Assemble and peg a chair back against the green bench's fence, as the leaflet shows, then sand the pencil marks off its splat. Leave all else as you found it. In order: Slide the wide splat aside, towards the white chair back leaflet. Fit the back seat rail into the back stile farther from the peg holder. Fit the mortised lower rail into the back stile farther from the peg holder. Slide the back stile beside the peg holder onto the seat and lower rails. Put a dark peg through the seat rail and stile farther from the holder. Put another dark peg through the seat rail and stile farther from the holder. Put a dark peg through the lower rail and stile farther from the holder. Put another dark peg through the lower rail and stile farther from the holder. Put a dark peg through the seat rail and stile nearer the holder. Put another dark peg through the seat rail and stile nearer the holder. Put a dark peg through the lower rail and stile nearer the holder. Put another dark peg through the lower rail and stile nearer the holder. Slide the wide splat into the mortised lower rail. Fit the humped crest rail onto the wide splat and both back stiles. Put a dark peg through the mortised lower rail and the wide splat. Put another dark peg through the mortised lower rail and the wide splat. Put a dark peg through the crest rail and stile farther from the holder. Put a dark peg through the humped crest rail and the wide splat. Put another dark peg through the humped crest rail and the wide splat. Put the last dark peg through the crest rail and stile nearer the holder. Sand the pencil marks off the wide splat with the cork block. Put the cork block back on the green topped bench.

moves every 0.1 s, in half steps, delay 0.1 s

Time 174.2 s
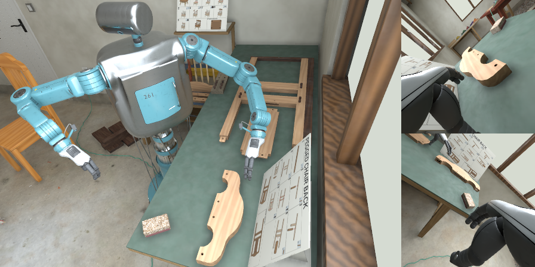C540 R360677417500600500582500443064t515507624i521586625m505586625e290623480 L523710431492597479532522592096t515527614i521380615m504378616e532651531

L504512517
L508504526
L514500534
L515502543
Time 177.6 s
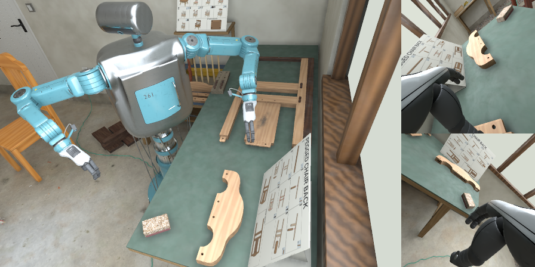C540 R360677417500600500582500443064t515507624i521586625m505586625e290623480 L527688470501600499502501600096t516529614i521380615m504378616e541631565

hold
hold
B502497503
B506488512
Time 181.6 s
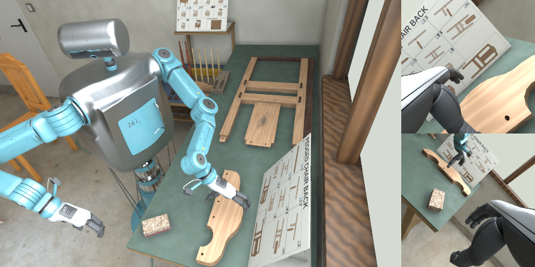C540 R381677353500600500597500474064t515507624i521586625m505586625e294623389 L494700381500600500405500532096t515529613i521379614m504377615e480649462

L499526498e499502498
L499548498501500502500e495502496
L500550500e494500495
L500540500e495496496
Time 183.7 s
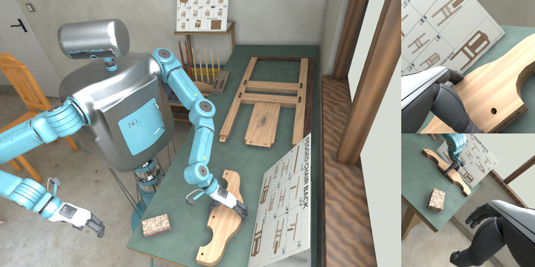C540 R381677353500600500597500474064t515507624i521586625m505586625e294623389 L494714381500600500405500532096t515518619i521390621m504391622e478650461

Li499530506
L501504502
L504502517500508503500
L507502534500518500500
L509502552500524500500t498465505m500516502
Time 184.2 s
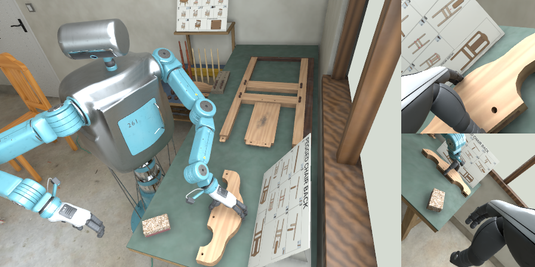C540 R381677353500600500597500474064t515507624i521586625m505586625e294623390 L494714382500600500406500534096t518517620i522389621m504390622e480651462

L512502560500528500500t494464505
L514504561502530499500t491464505m501516502
L514504561502530499500t490464504
L512504560500532500500t489464504i500530507m502516502e549492573
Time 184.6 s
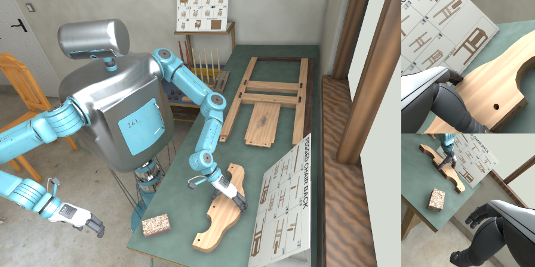C540 R381677353500600500597500474064t515507624i521586625m505586625e294623390 L496714393499600500414500551096t522518621i520389621m503391623e491653476

L514504561499532498500
L512504560500532497500t488465504m502517502
L514504558502532499500
L514504558500532500500t487467503i500533507
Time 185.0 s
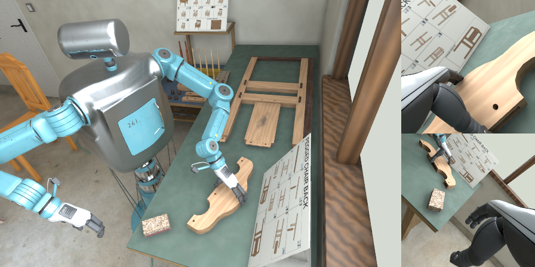C540 R381677353500600500597500474064t515507624i521586625m505586625e294623390 L498714404499600500426500568096t520516621i521387620m504389623e500651491

L516504557499532498500
L516504555499532498500
L519504555500532500500m501520502
L521504554500530500500e518470561
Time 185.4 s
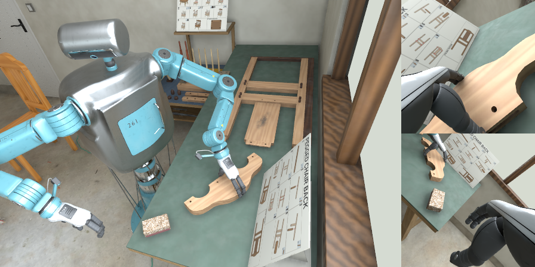C540 R381677353500600500597500474064t515507624i521586625m505586625e294623390 L500714415499600500443500582096t515516621i522387620m505389623e505648505

L522504553499530498500
L523504550500532500500t494468504
L523504550500532500500
L524506549500532500500
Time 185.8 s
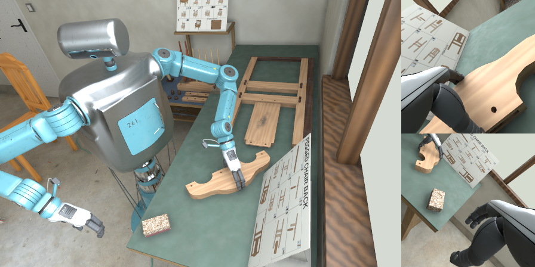C540 R381677353500600500597500474064t515507624i521586625m505586625e294623389 L504714425499600500461500592096t514516621i523387620m505388623e509642516

L526506548502532499500
L527506545502532499500t495468504
L527506545500530500500
L528506544500530500500
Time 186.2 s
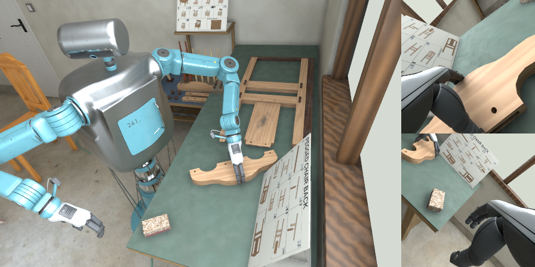C540 R381677353500600500597500474064t515507624i521586625m505586625e294623389 L508714434499600500482500598096t514517621i523388621m506389623e510636524

L531506541502530499500t497469504i498532507
L538506540502532499500
L542506536502530499500e505478504
L550506536502530499500e500498507
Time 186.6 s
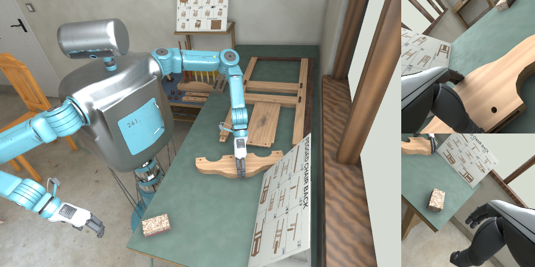C540 R381677353500600500597500474064t515507624i521586625m505586625e294623389 L514714442499600500503500600096t515516621i523387620m506389623e512629527

L555506533500530500500
L559506529500528500500
L560506524500526500500
L553506517500520500500
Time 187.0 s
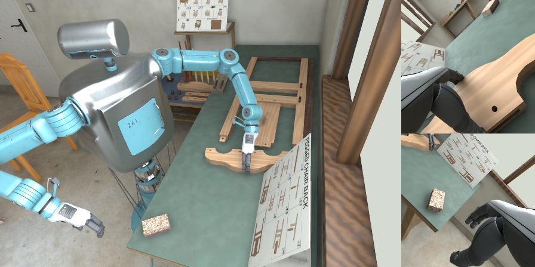C540 R381677353500600500597500474064t515507624i521586625m505586625e294623390 L524714447499600500523500597096t516516621i523387620m506389623e511630528

L541506510500512500500t495470504i497533507m500521502
L525506507
L513506505
L507506503499502498500
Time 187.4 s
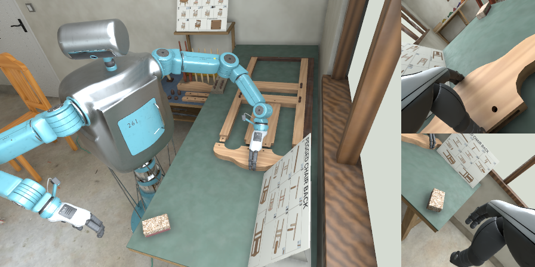C540 R381677353500600500597500474064t515507624i521586625m505586625e294623389 L531714449499600500532500595096t516516621i522387620m505389623e511633526

hold
hold
L502506506500504500500
L501506509t498476504i498525506m501516502
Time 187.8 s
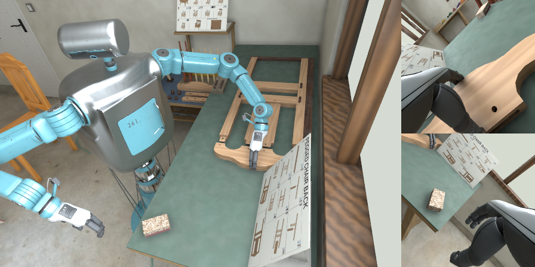C540 R381677353500600500597500474064t515507624i521586625m505586625e294623389 L531714450500600500532500595096t516516621i522387620m505389623e511633526

L501506509500504500500t498493502i500508503m501505501
Lt500501500i501500500m501500500
Lt500502499i501499500m500499499
Lt500502499i500500499m500499499
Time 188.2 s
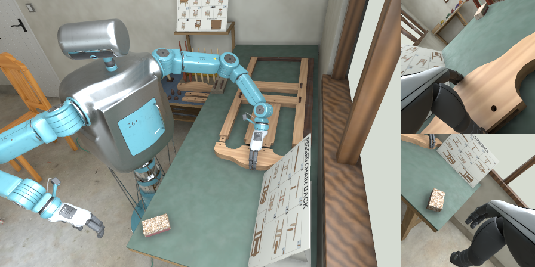C540 R381677353500600500597500474064t515507624i521586625m505586625e294623389 L532714450500600500534500594096t516517621i522385619m505388623e511633526

Lt500501498i500500499m500498498
Lt500504497i500497497m500495496
Lt501507495i500495495m500492493
Lt500506497i500495496
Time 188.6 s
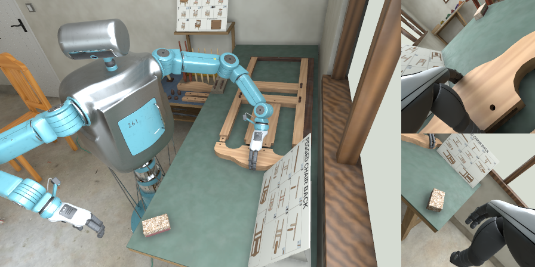C540 R381677353500600500597500474064t515507624i521586625m505586625e294623389 L532714451500600500534500594096t516520618i522382617m505384620e511634526

Lt498504498i500498499m500497498
L500498500502500499500t498502499i500501501
L500498500506500498500
L499496498512500496500t499502498
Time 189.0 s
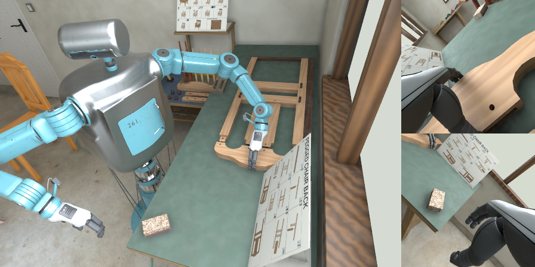C540 R381677353500600500597500474064t515507624i521586625m505586625e294623389 L531714451500600500535500594096t516525616i522378614m505379616e511634526

L499496498515500494500
L498494497515498494500t500501499
L498494497514498495500
L497496500514498495500e506478481
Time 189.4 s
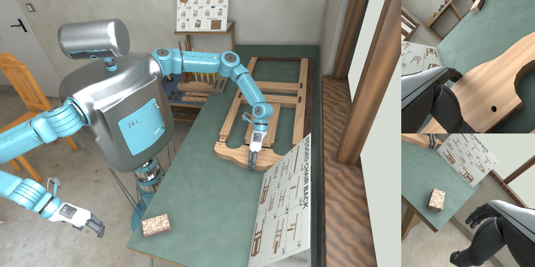C540 R381677353500600500597500474064t515507624i521586625m505586625e294623389 L531713451503599510534490594096t515526614i522380615m505379616e512631524

L497496500514498495500
L499496498514498495500
L499498498
hold
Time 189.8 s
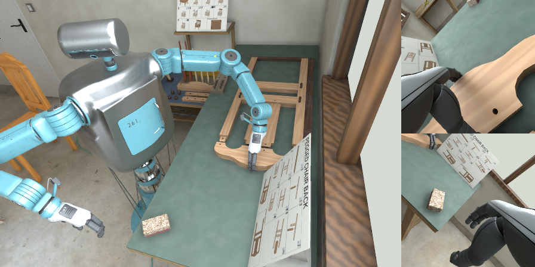C540 R381677353500600500597500474064t515507624i521586625m505586625e294623389 L531712451507598520532479593096t515527614i522380615m505379616e513627520

hold
L505498507502502499500
L508496511
L509498516
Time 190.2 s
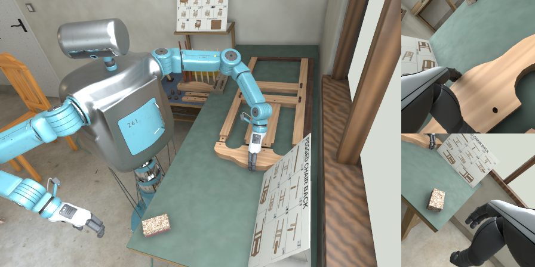C540 R381677353500600500597500474064t515507624i521586625m505586625e294623389 L532712452507597522532477592096t515527614i522380615m505379616e513626520

L507500520i499501501m500501500
L505500521i499502502
L507500520i499503502m499502501
L507502520
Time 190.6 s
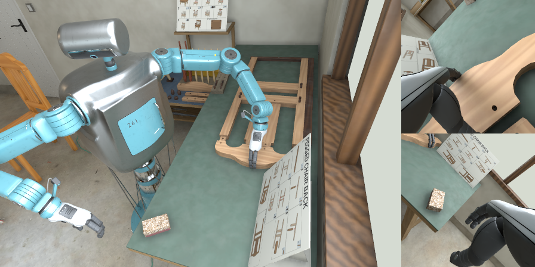C540 R381677353500600500597500474064t515507624i521586625m505586625e294623389 L533712455508597521532477592096t515527614i521378614m504378616e513626522

L507502520i500504502m499502501
L507502520i500504502m500502501
L505502518i500504502
L505502514m500503501
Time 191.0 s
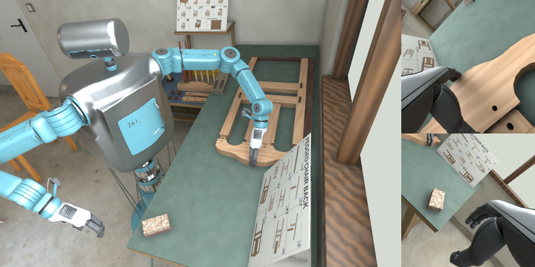C540 R381677353500600500597500474064t515507624i521586625m505586625e294623389 L534712458507597521532477592096t515527614i521379615m504379616e513626525

Li500504502
Li500504502
hold
L503502505
L505502514
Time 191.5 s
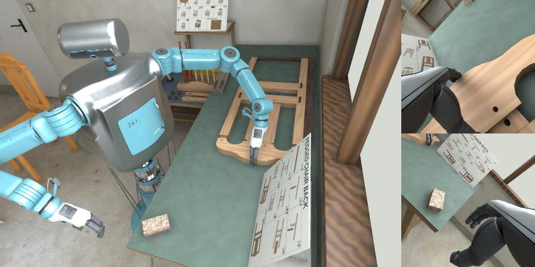C540 R381677353500600500597500474064t515507624i521586625m505586625e294623389 L534712459507597521532477592096t515527614i521381616m504380617e513626526

L508502521m500501500
L508502526
L508502526m501500500
L508502521
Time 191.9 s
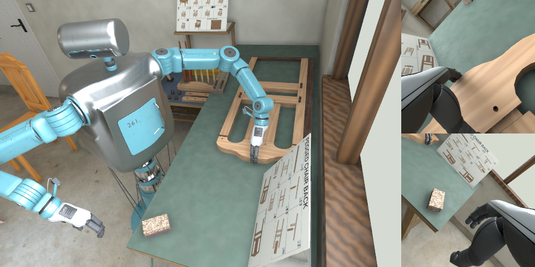C540 R381677353500600500597500474064t515507624i521586625m505586625e294623389 L535712462507597521532477592096t515527614i521381616m504380617e512626528

L505502518
Li499503501
hold
hold
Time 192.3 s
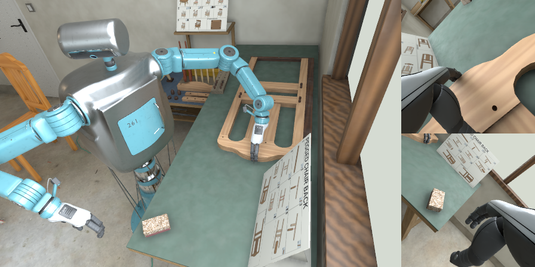C540 R381677353500600500597500474064t515507624i521586625m505586625e294623389 L536712465507597521533478592096t515527614i522379614m505379616e512626530

L500486497m499502501
L499468491i499505503m499503501
L497452492i499505503e503472508
L499442496m500501500
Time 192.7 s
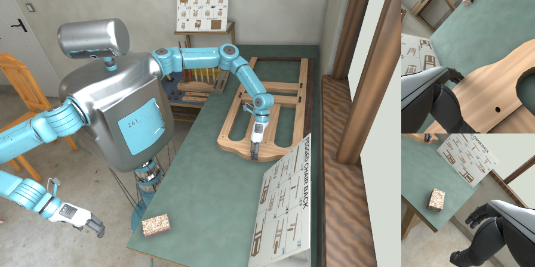C540 R381677353500600500597500474064t515507624i521586625m505586625e294623389 L536707464508597522532477592096t515527614i521382616m504380617e512625530

L499444498i500499500m500499500
L499456498i501497499
L500476500i501497498
hold
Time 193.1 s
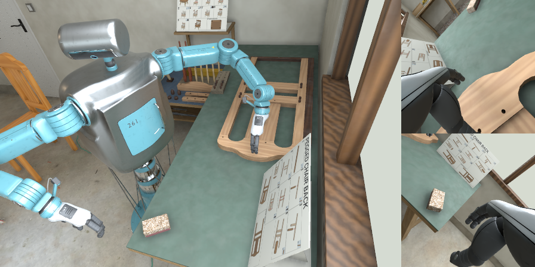C540 R381677353500600500597500474064t515507624i521586625m505586625e294623389 L536697463508597521532477592096t515527614i521382617m504380617e512619533

Li500499499
L500500500
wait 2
Lt500499501i500500501
Lt500496503i501504503m501502501
Lt501492506i502509506m501506504
Lt499488507i502510507m502511507
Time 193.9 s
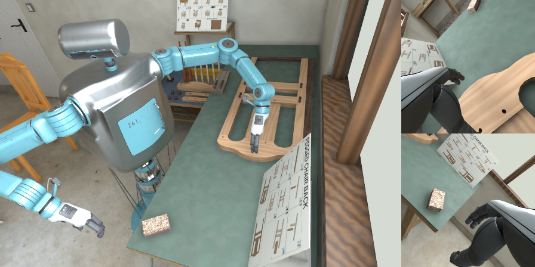C540 R381677353500600500597500474064t515507624i521586625m505586625e294623389 L536697463507597522532477592096t515526615i521381616m504380617e512619533

Lt502489506i502510506m502512507
Lt503492504
Lt501496502
Li500502501
